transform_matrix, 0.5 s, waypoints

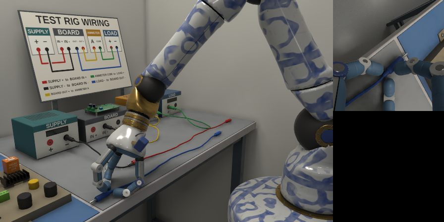R 342 365 7, -10 55 -83, 79 55 27, 20, tips 0 -17 133, 16 9 133, -16 10 132. Base. Camera -138 631 323, 72 -65 -25, -67 -74 0
matrix: -0.609 0.786 -0.100 0.342 0.625 0.554 0.550 0.365 0.488 0.272 -0.829 0.007; gripper: 0.020; thumb: 0.000 -0.017 0.133; index: 0.016 0.009 0.133; middle: -0.016 0.010 0.132
base: 0.000 0.000 0.000

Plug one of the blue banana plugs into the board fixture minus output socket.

matrix: -0.609 0.787 -0.101 0.343 0.625 0.554 0.550 0.366 0.489 0.272 -0.829 0.003; gripper: 0.007; thumb: 0.000 -0.010 0.133; index: 0.011 0.006 0.133; middle: -0.009 0.005 0.132
